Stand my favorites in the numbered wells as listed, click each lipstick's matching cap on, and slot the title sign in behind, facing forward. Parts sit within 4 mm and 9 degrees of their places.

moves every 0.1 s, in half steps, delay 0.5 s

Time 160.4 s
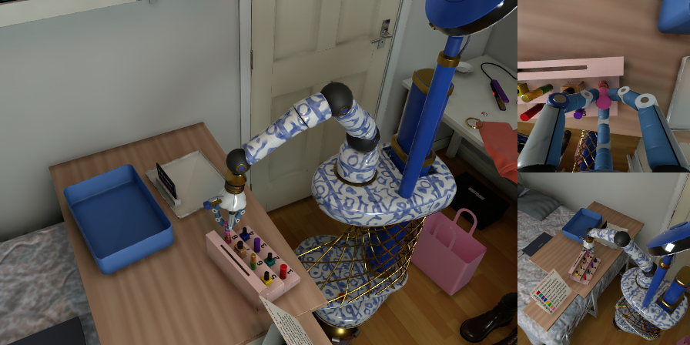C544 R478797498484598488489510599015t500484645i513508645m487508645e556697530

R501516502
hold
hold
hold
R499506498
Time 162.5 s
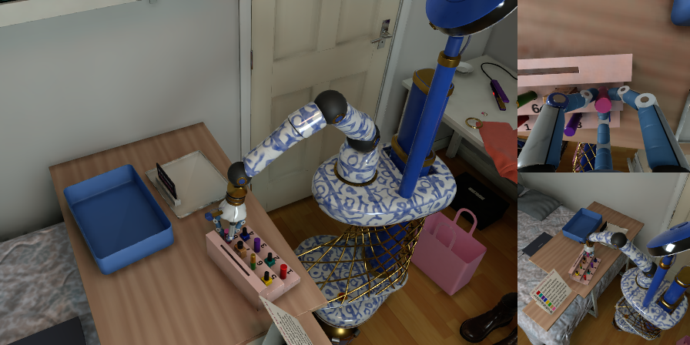C544 R478809498484598489489510599014t500483645i514507645m488507643e552701527

hold
R500504500
R499510498
R499512498
R500510500
R500506500
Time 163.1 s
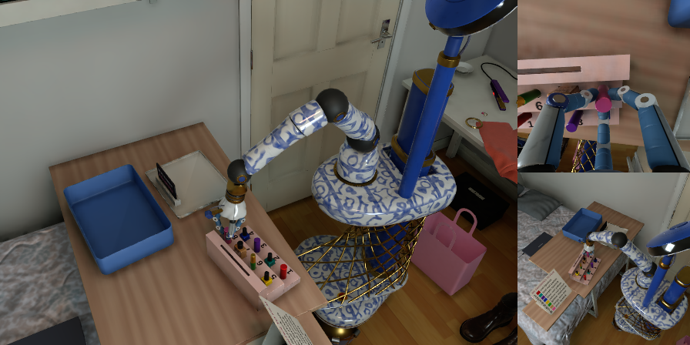C544 R478807498484598489489509599014t500483645i514507645m488507643e553700527

hold
Ri473484479m525486482
hold
Rt500517491i478487485m520489487
Rt500506497i492496496m507496496
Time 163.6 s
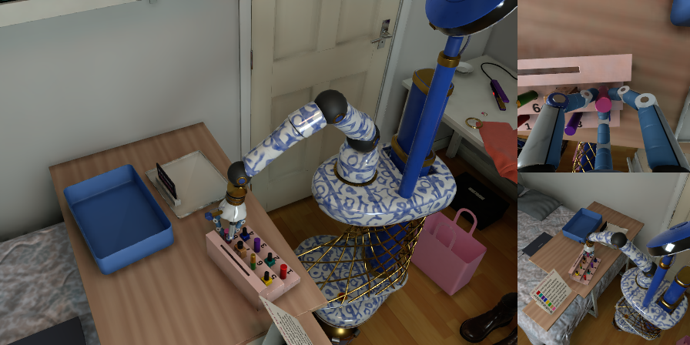C544 R478809498484598489489509599014t500483645i514507645m488507643e552701527

Rt500499500i500501500m500500501
Rt500499500i501501500m499501500
Rt500499500i501501500m499501500
Rt500498500i501501500m499501500
Rm499500500
Rm499500500
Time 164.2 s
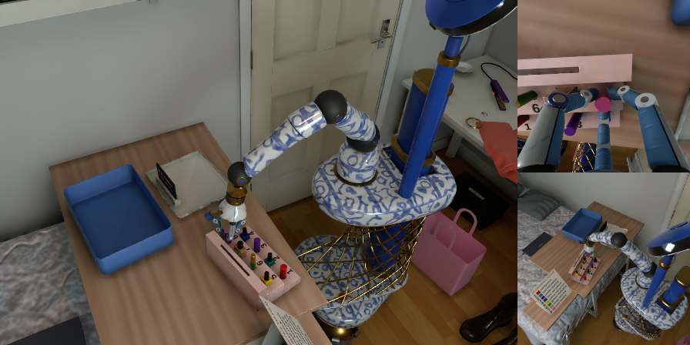C544 R478809498484598489489509599015t500483645i514507645m488507643e552701526

Rt500501500
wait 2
R500488500
R498470501
R497444506501502502500
R489424514500506504500t500498500i501500500m499501500
R475426533498516510500t500494500i505503500m495503501
